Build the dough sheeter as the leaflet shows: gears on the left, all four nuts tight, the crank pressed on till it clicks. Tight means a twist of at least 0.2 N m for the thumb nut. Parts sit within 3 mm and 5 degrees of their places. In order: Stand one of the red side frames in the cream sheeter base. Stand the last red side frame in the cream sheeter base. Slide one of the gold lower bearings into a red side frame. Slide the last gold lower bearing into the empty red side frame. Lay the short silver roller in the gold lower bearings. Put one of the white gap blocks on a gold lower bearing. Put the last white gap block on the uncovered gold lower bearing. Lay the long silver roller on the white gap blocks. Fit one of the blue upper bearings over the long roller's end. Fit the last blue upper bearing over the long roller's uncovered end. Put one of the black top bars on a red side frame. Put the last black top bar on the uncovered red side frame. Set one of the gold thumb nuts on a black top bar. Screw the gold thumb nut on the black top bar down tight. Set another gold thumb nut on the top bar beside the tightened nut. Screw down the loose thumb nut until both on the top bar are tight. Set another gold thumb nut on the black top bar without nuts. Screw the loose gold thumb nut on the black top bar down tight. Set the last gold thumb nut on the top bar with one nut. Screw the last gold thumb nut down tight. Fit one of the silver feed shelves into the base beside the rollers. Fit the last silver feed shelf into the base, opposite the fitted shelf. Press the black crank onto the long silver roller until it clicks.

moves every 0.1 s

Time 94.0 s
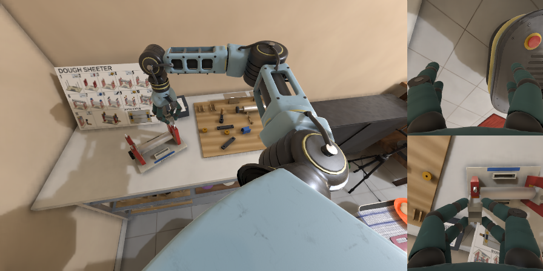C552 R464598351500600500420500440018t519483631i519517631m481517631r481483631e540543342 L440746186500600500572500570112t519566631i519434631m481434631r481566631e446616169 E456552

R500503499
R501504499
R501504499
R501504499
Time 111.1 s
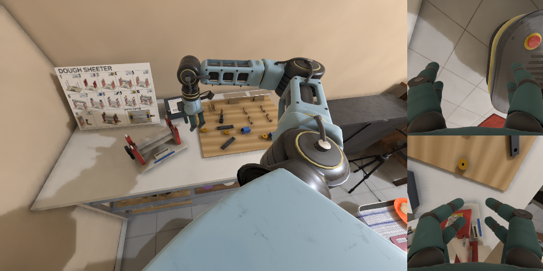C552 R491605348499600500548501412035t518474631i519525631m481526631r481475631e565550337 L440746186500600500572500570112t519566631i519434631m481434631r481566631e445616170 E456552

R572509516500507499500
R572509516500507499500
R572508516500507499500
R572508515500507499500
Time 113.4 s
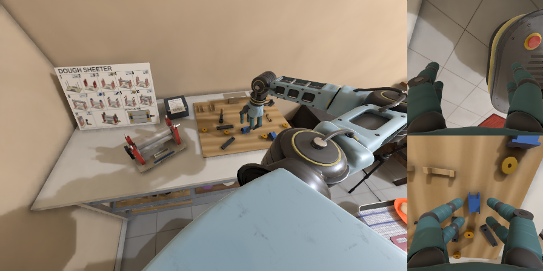C552 R554623363500600500529500404037t518473632i519527631m481527631r481473631e600553304 L440746187500600500572500570112t519566631i519434631m481434631r481566631e445616170 E456552

hold
hold
R499508499500499500500
R498517499500498500500
R498522499
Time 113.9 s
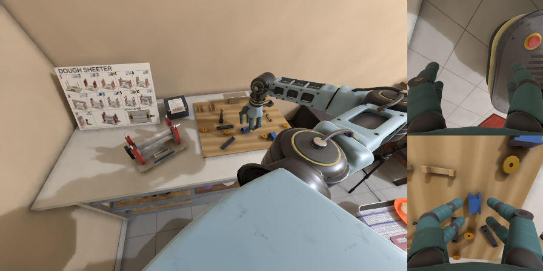C552 R554624363500600500529500404037t518473632i519527631m481527631r481473631e600552304 L440746187500600500572500570112t519566631i519434631m481434631r481566631e445616170 E456552

R499520500t500505500i500495500m500495500r500505500
R499513500
Rt500506500i500495500m500495500r500505500
Rt500506500i500495500m500495500r500505500
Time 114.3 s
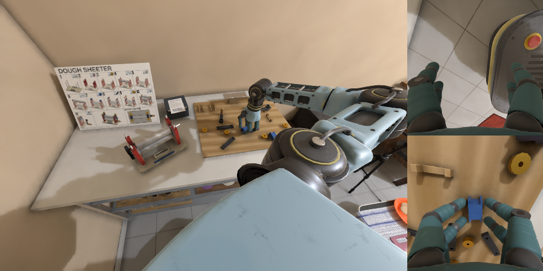C552 R554630363500600500530500405029t518478632i519523631m481523631r481477631e599552306 L440746186500600500572500570112t519566631i519434631m481434631r481566631e445616170 E456552

Rt500506500i500495500m500495500r500505500
Rt500506500i500495500m500495500r500505500
Rt500502499i500499500m500495500r500505500
Rt500503499i500498499m500499500r500501500
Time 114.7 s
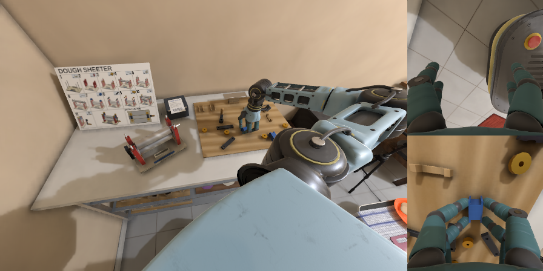C552 R554630363500600500530500405020t518483632i519520632m481519631r481482631e599552306 L440746187500600500572500570112t519566631i519434631m481434631r481566631e445616170 E456552

Rt500506498i500492497m500494498r500506498
Rt500509497i500487496m500489496r500511496
Rt500510496i500484494m500486494r500513494
R499497499i500485495r500513495
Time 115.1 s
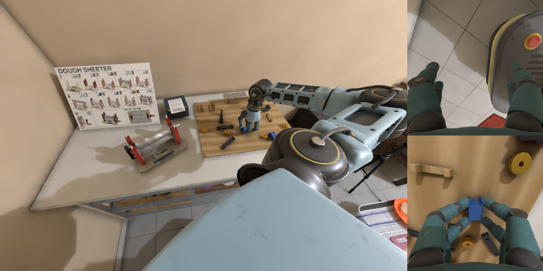C552 R554630363500600500530500405018t518484631i519519631m481518631r481483631e599552306 L440746187500600500572500570112t519566631i519434631m481434631r481566631e445616170 E456552

R498483499500499500500m500487495e502503495
R495467498500497500500r500512496
R486452495500492500500
R476445492500486500500
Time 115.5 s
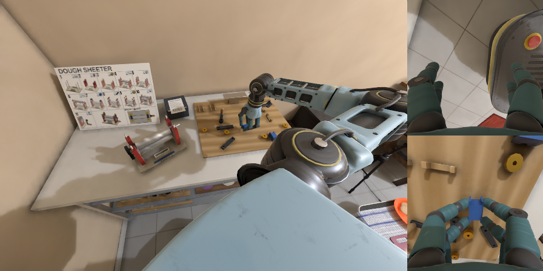C552 R552623362500600500533500405017t518485631i519519631m481518631r481483631e599553304 L440746186500600500572500570112t519566631i519434631m481434631r481566631e445617170 E456552

R464448488500480499500
R455455485500476499500
R447467482500474500500
R442476481500473500500
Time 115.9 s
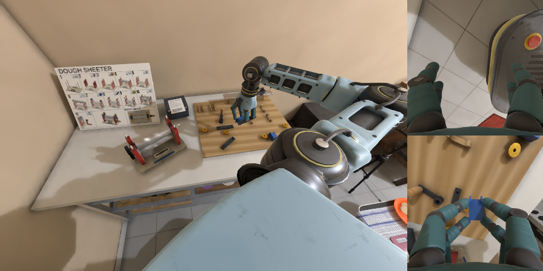C552 R540608359500600500553500415017t518485631i519519631m481518631r481483631e597552309 L440746187500600500572500570112t519566631i519434631m481434631r481566631e445617170 E456552

R439483480499473500500
R438486480499473500500
R438487479499474500500
R438488479500474501500
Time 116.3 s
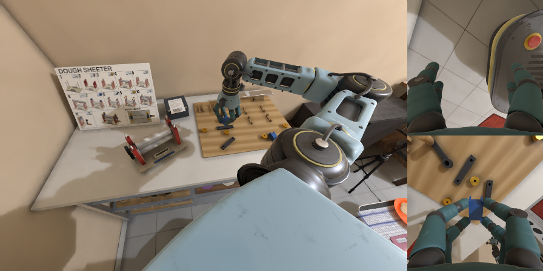C552 R521603353501600500575499434017t518485631i519519631m481518631r481483631e589551320 L440746186500600500572500570112t519566631i519434631m481434631r481566631e445617170 E456552

R438488479500474501500
R438488479500474501500
R438488479500474501500e450495533
R438488479500474501500e447492531 Le500500500
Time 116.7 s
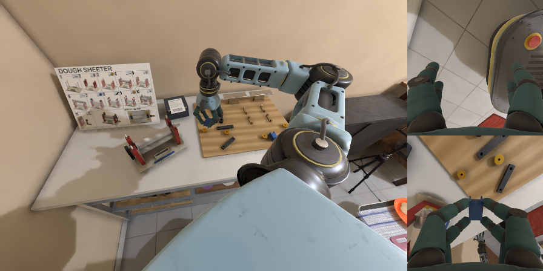C552 R502599347501600500591499458017t518485631i519519631m481518631r481483631e576551332 L440746186500600500572500570112t519566631i519434631m481434631r481566631e445617170 E456552

R438488479500474501500
R438488479500474501500
R438488479500474501500
R438488480500474501500
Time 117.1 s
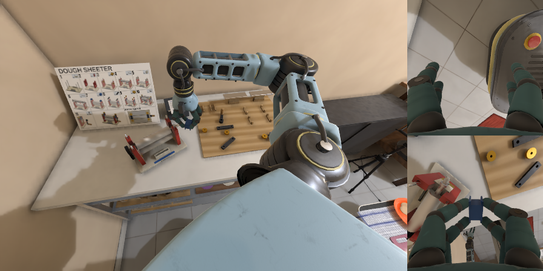C552 R482596341501600500599499485017t518485631i519519631m481518631r481483631e558548340 L440746187500600500572500570112t519566631i519434631m481434631r481566631e445617170 E456552

R438488480500473501500
R439488479500473501500
R439488479500474501500
R439488479500474501500e438491496
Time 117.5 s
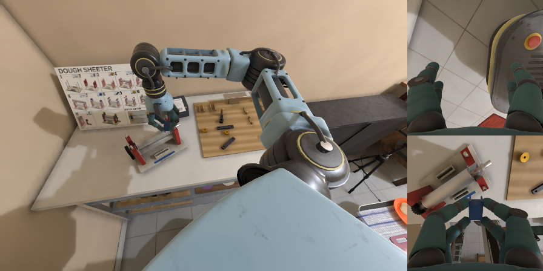C552 R463592335501600500599499514017t518485631i519519631m481518631r481483631e538546343 L440746186500600500572500570112t519566631i519434631m481434631r481566631e446617170 E456552

R438488480500474501500e437490491
R438489480500474501500
R439494480500474501500
R441503481501475501500
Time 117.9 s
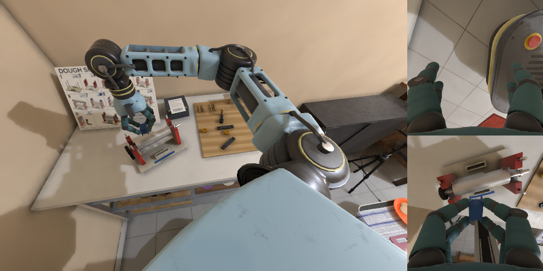C552 R446589329501600500592499538017t518485631i519519631m481518631r481483631e518544339 L440746186500600500572500570112t519566631i519434631m481434631r481566631e446616170 E456552

R451517484501479502500
R464528488501484502500
R479532493
R489530497
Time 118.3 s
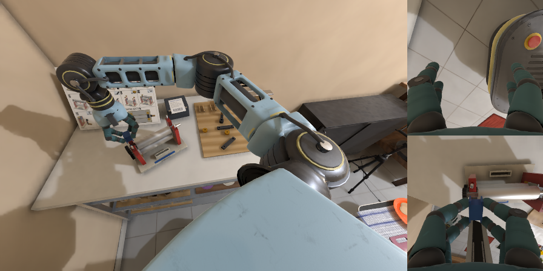C552 R430596324501600500581499559017t518485631i519519631m481518631r481483631e505546334 L440746187500600500572500570112t519566631i519434631m481434631r481566631e446616170 E456552

R496521500
hold
hold
hold
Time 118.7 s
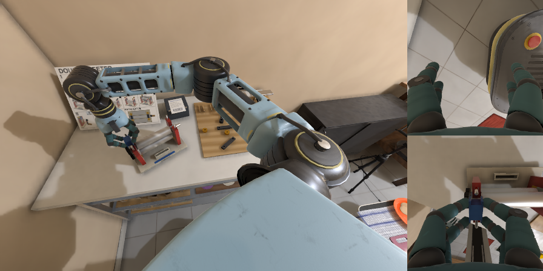C552 R429601324500600500580500559017t518485631i519519631m481518631r481483631e504548334 L440746186500600500572500570112t519566631i519434631m481434631r481566631e446616170 E456552

hold
Rt500508497
hold
R502499500
R503499500
hold
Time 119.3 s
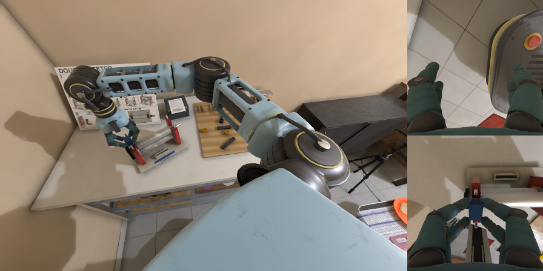C552 R429601324500600500580500559018t518484631i519518631m481518631r481483631e505549334 L440746186500600500572500570112t519566631i519434631m481434631r481566631e446616170 E456552

hold
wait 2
R501500500500499500500
R502501500500497500500
R502502500500496500500
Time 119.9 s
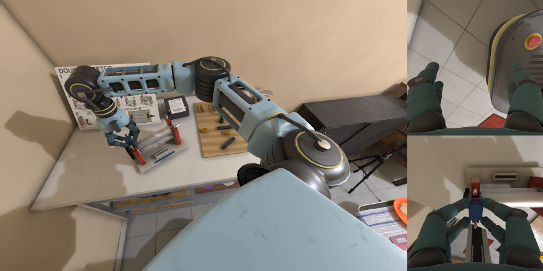C552 R429601324500600500580500560018t518484631i519518631m481518631r481483631e505549334 L440746186500600500572500570112t519566631i519434631m481434631r481566631e446616170 E456552

R502504500
R501506499
R501507499
R501507499
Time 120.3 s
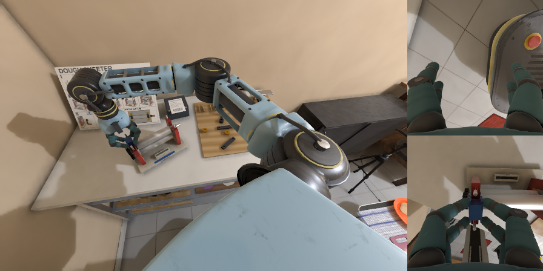C552 R429602324500600500578500562018t518484631i519518631m481518631r481483631e505549334 L440746186500600500572500570112t519566631i519434631m481434631r481566631e446616170 E456552

R501507500
R501507500
R501507500
R501507500
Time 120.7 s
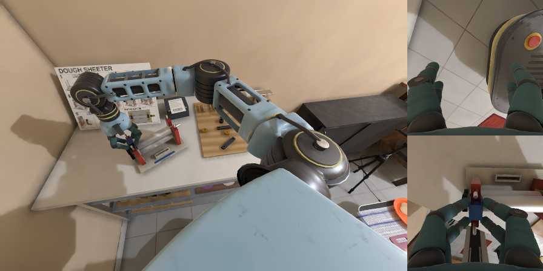C552 R429605324500600500578500562018t518484631i519518631m481518631r481483631e505550334 L440746186500600500572500570112t519566631i519434631m481434631r481566631e446616170 E456552

R501507500
R501507500
R501507499
R501506499
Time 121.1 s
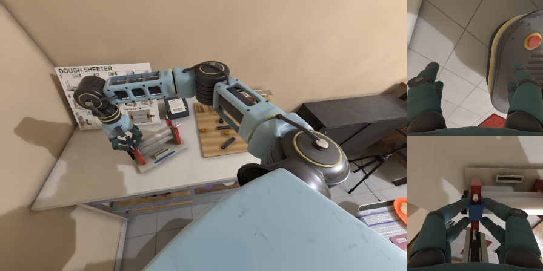C552 R429608324500600500578500562018t518484631i519518631m481518631r481483631e505551334 L440746187500600500572500570112t519566631i519434631m481434631r481566631e446617170 E456552

hold
hold
hold
R501501500t500506499i500489496m500490497r500509497
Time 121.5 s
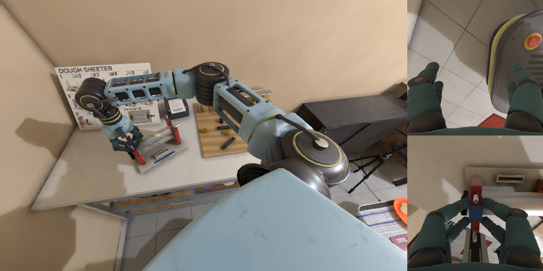C552 R429608324500600500578500562017t518485631i519519631m481518631r481483631e505552334 L440746187500600500572500570112t519566631i519434631m481434631r481566631e446617170 E456552

Rt500502500i500496499m500497499r500503499
Rt500499500i500501500m500501500r500499500
R501498500t500497500i500503500m500503500r500497500
R501485499t500495500i500504500m500504500r500496500
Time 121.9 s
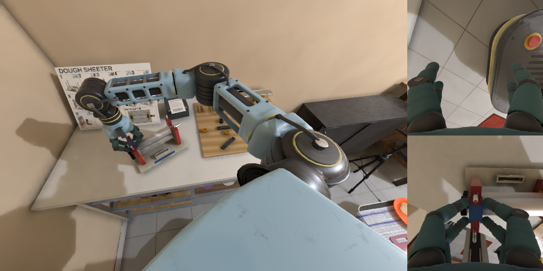C552 R429608324500600500578500562022t519482631i519521631m481520631r481481631e505552334 L440746187500600500572500570112t519566631i519434631m481434631r481566631e446616170 E456552

R503469500t500496500
R514460502500501500500t500496500i500501500m500501500
R528461504m500501500
R546476507500503499500r500499500
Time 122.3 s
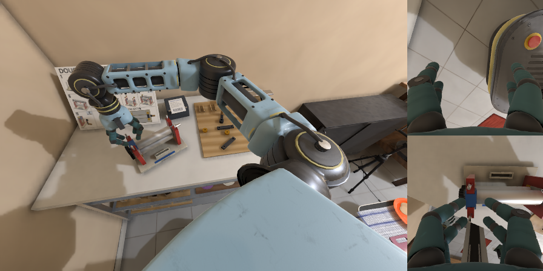C552 R434597325499600500579500562029t519478631i519523631m481522631r481478631e508548336 L440746187500600500572500570112t519566631i519434631m481434631r481566631e446616170 E456552

R560491511500505499500t500499500i500501500m500502500r500498500
R569504513500506499500t500499500
R573509513499507499500m500501500
R575512512499507499500
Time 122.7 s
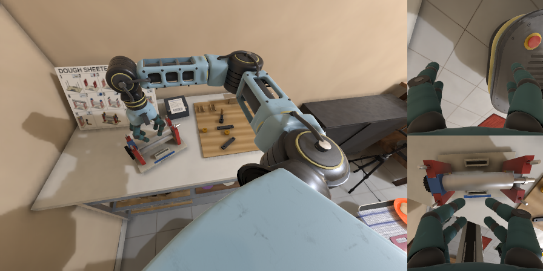C552 R451597328499600501582500557030t519477631i519524631m481524631r481477631e526548342 L440746186500600500572500570112t519566631i519434631m481434631r481566631e446616170 E456552

R575512512499507499500
R575512512500507499500e576505497
R575512513500507499500e575504490
R575512512500507499500e575504483
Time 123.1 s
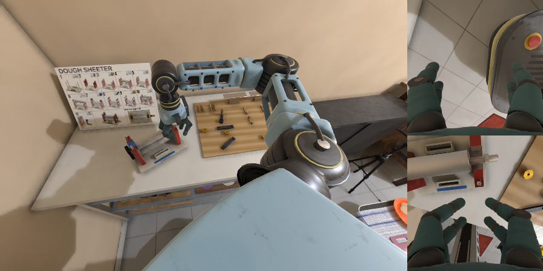C552 R477602333499600501587501550031t519477631i519524631m481524631r481477631e550550342 L440746186500600500572500570112t519566631i519434631m481434631r481566631e446617170 E456552

R575512512499506499500e574505476
R575513512499506499500
R575513512499507499500
R574512512500507499500
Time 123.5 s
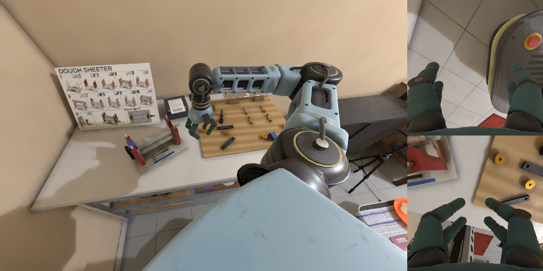C552 R500606337499600500590501544031t519477631i519524631m481524631r481477631e574552333 L440746186500600500572500570112t519566631i519434631m481434631r481566631e445617170 E456552

R574512512500507499500
R574512512500507498500e556501446
R575512512500507498500e550501442
R575512512500507499500e543501441
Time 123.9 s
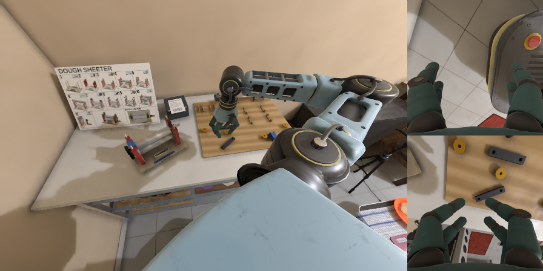C552 R522609341499600500593501537031t519477631i519524631m481524631r481477631e592552316 L440746187500600500572500570112t519566631i519434631m481434631r481566631e445616170 E456552

R575512512500507499500e536500440
R574512511500507499500e529500441
R574512512500507499500e523499446
R574512512500507499500e517499450
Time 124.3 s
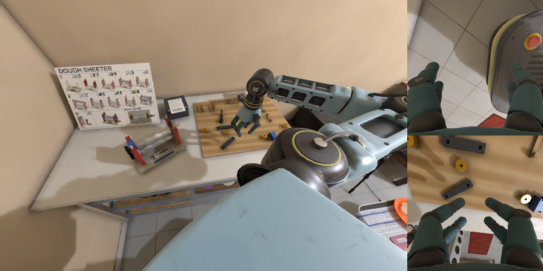C552 R542612345499600500595501531031t519477631i519524631m481524631r481477631e602552298 L440746187500600500572500570112t519566631i519434631m481434631r481566631e445616170 E456552

R575512512500507499500e512498456
R575512512500507499500e509498462
R574512512500506499500e506499469
R572512512500506499500e504499476
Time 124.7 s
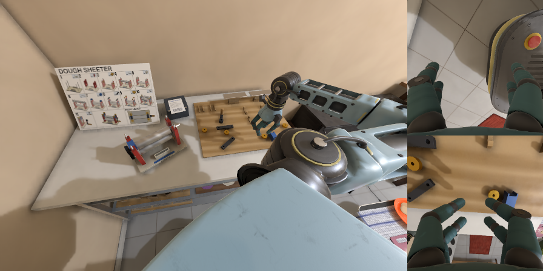C552 R568617350499600499597502523031t519477631i519524631m481524631r481477631e606552285 L440746187500600500572500570112t519566631i519434631m481434631r481566631e445617170 E456552

R567512511501505498500e502500483
R555515509501504498500e501501489
R541517506
R525514503
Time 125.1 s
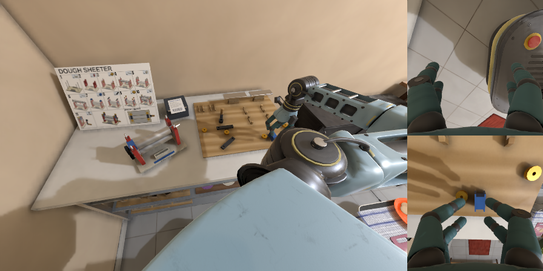C552 R585621352499600500598501519031t519477631i519524631m481524631r481477631e606552281 L440746187500600500572500570112t519566631i519434631m481434631r481566631e445617170 E456552

R512508501500501499500
hold
R501500500
hold
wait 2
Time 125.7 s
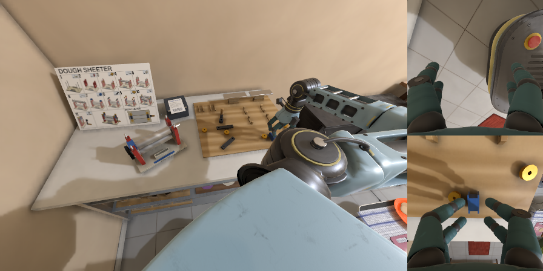C552 R587623353500600500598500518031t519477631i519524631m481524631r481477631e606552281 L440746187500600500572500570112t519566631i519434631m481434631r481566631e445616170 E456552

hold
R498500499
R497500499
hold
R498499500
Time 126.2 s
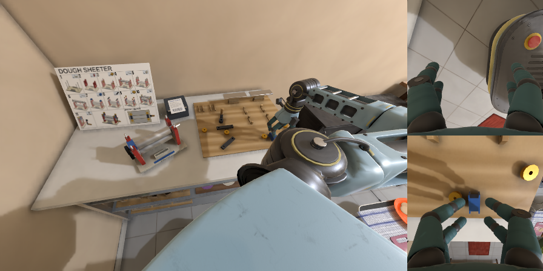C552 R586623353500600500598500518031t519477631i519524631m481524631r481477631e606552281 L440746187500600500572500570112t519566631i519434631m481434631r481566631e445616170 E456552

R499499500
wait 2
R498508499
R498517498
R498522498
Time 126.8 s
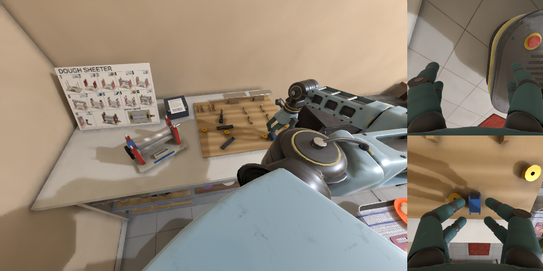C552 R586625353500600500598500518031t519477631i519524631m481524631r481477631e606552281 L440746187500600500572500570112t519566631i519434631m481434631r481566631e445616170 E456552

R498520499t500501500i500498500m500499500r500501500
R499513499t500505499i500493498m500494499r500506499
Rt500505500i500495500m500496500r500504500e500504500
R499502499t500505500i500495500m500496500r500504500
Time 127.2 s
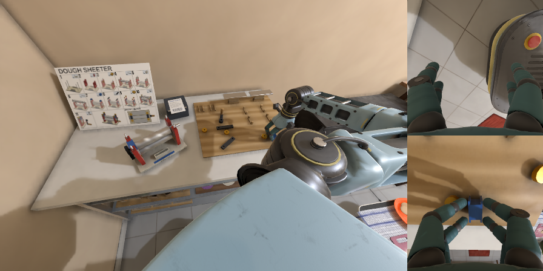C552 R586630352500600500598500518023t519480631i519520631m481520631r481480631e606552282 L440746187500600500572500570112t519566631i519434631m481434631r481566631e445616170 E456552

Rt500505500i500496500m500496500r500504500
Rt500501500i500499500m500496500r500504500
Rt500501500m500499500r500499500
Rt500504498i500493498m500495498r500504498
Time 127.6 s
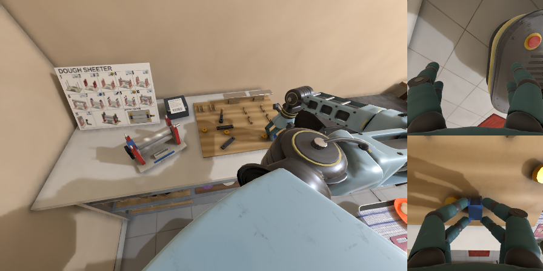C552 R586630352500600500598500518020t519482631i519519631m481519631r481482631e606553282 L440746187500600500572500570112t519566631i519434631m481434631r481566631e445616170 E456552

Rt500508497i500488496m500490496r500509496
Rt500510497i500485495m500487496r500513496
Rt500509497m500488496
R499497500
R495484500500499500500
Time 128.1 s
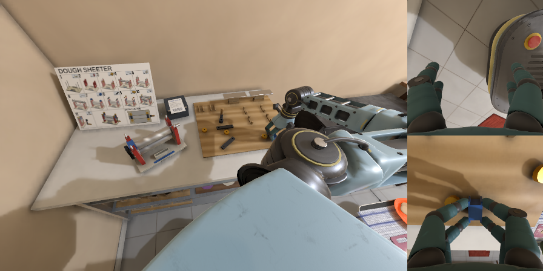C552 R586630352500600500598500518018t519483631i519518631m481517631r481483631e606553282 L440746187500600500572500570112t519566631i519434631m481434631r481566631e445616170 E456552

R488469500500498500500
R471461499501497500500e500495501
R454461498500495500500e499497508
R438466498500494500500e497499519
